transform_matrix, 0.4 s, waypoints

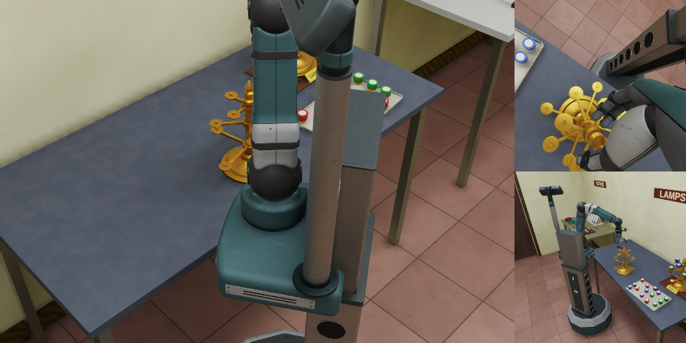R 184 -422 316, 46 -43 -78, -59 51 -63, 44, tips 15 17 125, 24 76 126, 6 76 126. Base. Camera -133 994 1240, 17 -73 -66, -97 -22 0
matrix: -0.666 -0.589 0.457 0.184 -0.746 0.508 -0.431 -0.422 0.021 -0.628 -0.778 0.316; gripper: 0.044; thumb: 0.015 0.017 0.125; index: 0.024 0.076 0.126; middle: 0.006 0.076 0.126
base: 0.000 0.000 0.000

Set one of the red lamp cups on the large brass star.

matrix: -0.293 -0.753 0.590 0.158 -0.949 0.152 -0.277 -0.470 0.119 -0.641 -0.759 0.281
